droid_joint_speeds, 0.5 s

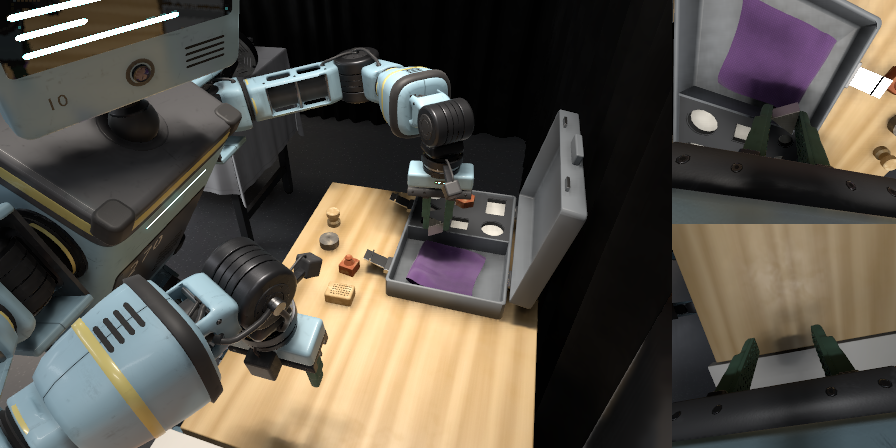R joints 142 52 -96 117 109 -83 -26, 456 -192 138, 0 19 -98, 100 1 0, 61. L joints 130 38 -90 88 95 -93 -32, 579 210 97, 0 -1 -100, -99 -13 0, 27. Torso joints 298. Base. Camera 661 -493 667, -30 72 -63, 94 33 -7

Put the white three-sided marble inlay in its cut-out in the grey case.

[0.01, 0.00, 0.01, 0.00, 0.01, -0.01, 0.00, 0.45, 0.03, 0.48, -0.02, 0.14, 0.00, -0.04, -0.57, 0.81, -0.006, 0.000, 0.000, 0.000]
